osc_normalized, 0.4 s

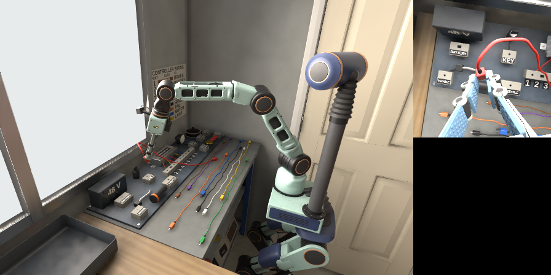R 584 315 221, 30 5 -95, 39 -92 7, 16. Base. Camera 47 1017 678, 35 -85 -40, -92 -39 3

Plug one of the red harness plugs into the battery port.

[0.256, 0.084, -0.116, 0.079, -0.199, 0.689, 1.00, 0.000, 0.000, 0.000]
